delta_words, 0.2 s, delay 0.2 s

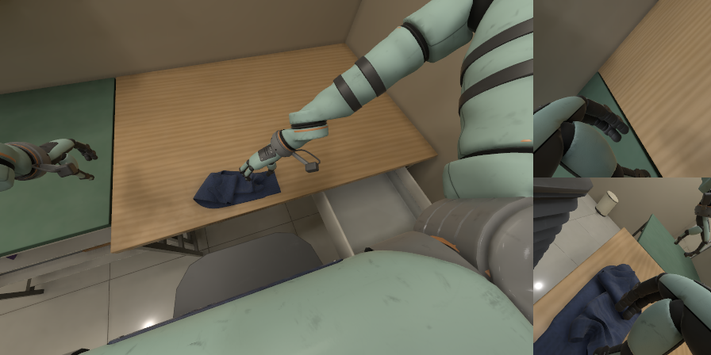R -1 461 227, -7 100 -1, -97 -7 -24, 44, tips 13 11 104, 18 68 105, 3 68 105. L -413 410 217, 0 100 0, 31 0 -95, 44, tips 12 -11 104, 18 -68 105, 4 -68 105. Base. Head -17 56. Camera 1322, 4 90 43, 100 -5 0

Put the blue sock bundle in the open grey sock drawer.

R right 6 down 1 away 2 ccw 1 tipright 1 open 1t500500500i500500500m500500500 L right 0 open 1t500500500i500500500m500500500 B500500500
